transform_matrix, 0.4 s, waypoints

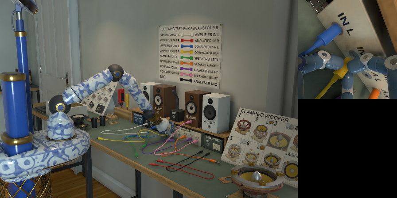R 737 -140 31, 74 0 -67, 33 -87 37, 10, tips 0 -15 132, 7 4 129, -13 8 132. Base. Camera -593 -1501 642, 63 75 -20, 77 -64 0
matrix: 0.583 0.332 0.742 0.737 0.495 -0.869 -0.001 -0.140 0.644 0.368 -0.671 0.031; gripper: 0.010; thumb: 0.000 -0.015 0.132; index: 0.007 0.004 0.129; middle: -0.013 0.008 0.132
base: 0.000 0.000 0.000

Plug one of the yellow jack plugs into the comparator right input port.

matrix: 0.582 0.331 0.743 0.737 0.495 -0.869 -0.001 -0.140 0.645 0.369 -0.669 0.031; gripper: 0.008; thumb: 0.000 -0.016 0.132; index: 0.008 0.004 0.128; middle: -0.014 0.008 0.132
